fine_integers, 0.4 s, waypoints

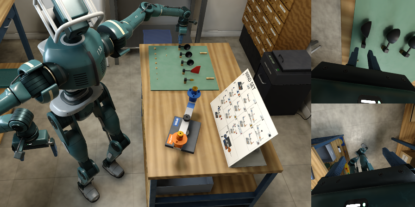R 258 -386 265, 0 -1 -100, -62 -78 1, 110. L 53 797 86, -3 -3 -100, 69 -73 0, 28. Base. Camera 931 -548 1182, -42 53 -74, 76 65 4
25765,-38641,26510,29588,-10346,78,11000,5289,79712,8621,29011,11517,-632,2783,0,0,0

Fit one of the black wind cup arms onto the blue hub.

25742,-38641,26485,29585,-10343,77,11000,5731,79982,4250,29051,11492,-644,2783,-7,11,0
